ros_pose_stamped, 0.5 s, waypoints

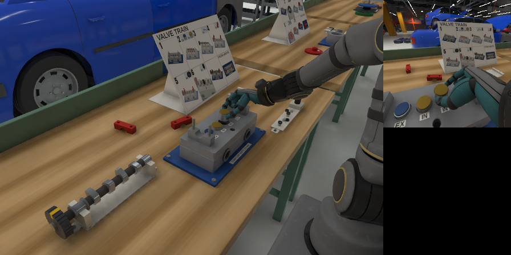R 449 -173 961, 43 54 -73, 78 -62 0, 15, tips 14 20 104, 14 58 105, 5 38 53. Base. Camera 114 477 1388, 48 -68 -56, -80 -59 3
pose: {position: {x: 0.4494, y: -0.1732, z: 0.9612}, orientation: {x: -0.836, y: -0.405, z: -0.334, w: 0.160}}
gripper: {position: 0.0155}
thumb: {thumb_x: 0.0137, thumb_y: 0.0197, thumb_z: 0.1043}
index: {index_x: 0.0138, index_y: 0.0580, index_z: 0.1053}
middle: {middle_x: 0.0055, middle_y: 0.0375, middle_z: 0.0531}
base: {forward: 0.0000, left: 0.0000, turn_left: 0.000}

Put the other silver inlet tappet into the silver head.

pose: {position: {x: 0.4485, y: -0.1747, z: 0.9527}, orientation: {x: -0.837, y: -0.405, z: -0.331, w: 0.161}}
gripper: {position: 0.0001}
thumb: {thumb_x: 0.0163, thumb_y: 0.0416, thumb_z: 0.0973}
index: {index_x: 0.0161, index_y: 0.0366, index_z: 0.0981}
middle: {middle_x: 0.0055, middle_y: 0.0376, middle_z: 0.0531}
